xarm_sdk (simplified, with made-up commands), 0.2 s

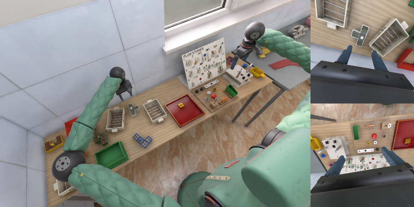R 524 -548 321, 0 0 -100, 0 100 0, 110. L 857 135 196, 0 0 -100, 8 100 0, 59. Base. Camera 216 272 958, 50 -28 -82, -58 -81 -8
right.set_servo_cartesian([524.3, -547.8, 320.9, 180.0, -0.1, 180.0])
right.set_gripper_position(850)
left.set_servo_cartesian([857.1, 134.9, 196.0, 179.9, -0.1, 175.7])
left.set_gripper_position(456)
base.move(0.0, 0.0, 0.0)

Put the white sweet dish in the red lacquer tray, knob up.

right.set_servo_cartesian([523.8, -547.9, 320.8, 180.0, -0.1, 180.0])
left.set_servo_cartesian([857.0, 134.7, 168.2, 179.9, 0.3, 175.7])
left.set_gripper_position(324)
